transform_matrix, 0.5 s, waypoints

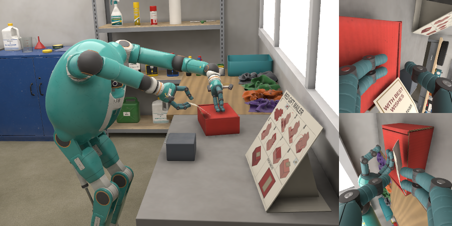R 533 -109 956, 69 54 -48, -45 -19 -87, 15, tips 0 -17 145, 12 16 146, -12 15 146. L 667 -32 914, 34 -76 -56, 19 -53 83, 27, tips 0 23 145, 12 -21 147, -12 -21 146. Base. Camera 1006 -1810 1463, -30 90 -30, 95 30 -4
right matrix: 0.566 -0.450 0.691 0.533 -0.817 -0.193 0.543 -0.109 -0.111 -0.872 -0.477 0.956; gripper: 0.015; thumb: 0.000 -0.017 0.145; index: 0.012 0.016 0.146; middle: -0.012 0.015 0.146
left matrix: 0.923 0.186 0.337 0.667 0.383 -0.528 -0.758 -0.032 0.037 0.829 -0.559 0.914; gripper: 0.027; thumb: 0.000 0.023 0.145; index: 0.012 -0.021 0.147; middle: -0.012 -0.021 0.146
base: 0.000 0.000 0.000

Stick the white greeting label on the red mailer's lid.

right matrix: 0.566 -0.451 0.690 0.534 -0.817 -0.193 0.544 -0.110 -0.112 -0.872 -0.477 0.956; index: 0.012 0.015 0.146; middle: -0.012 0.016 0.147
left matrix: 0.924 0.197 0.329 0.639 0.383 -0.519 -0.765 -0.048 0.020 0.832 -0.554 0.914; gripper: 0.035; thumb: 0.000 0.024 0.145; index: 0.012 -0.030 0.148; middle: -0.012 -0.029 0.148
